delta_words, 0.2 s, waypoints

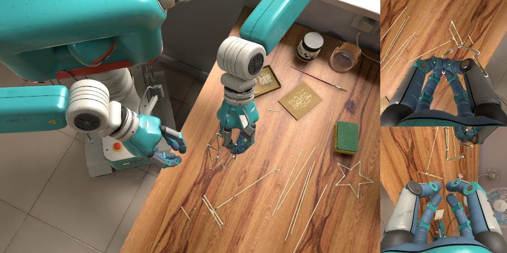R -30 672 190, 66 74 -17, 11 -31 -94, 15, tips 0 -14 123, 14 0 123, 0 15 123, -14 0 123. L 101 713 212, 3 82 -57, -64 -42 -64, 0, tips 0 6 122, 6 0 123, 0 -6 123, -6 0 123. Camera 953, 0 94 35, 100 0 0

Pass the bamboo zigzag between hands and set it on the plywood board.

R left 43 up 12 near 2 tipaway 0 open 5t500495500i505500500m500504500r495500500 L right 34 down 18 away 27 cw 8 tipleft 1t500496498i491500495m500508496r508500495
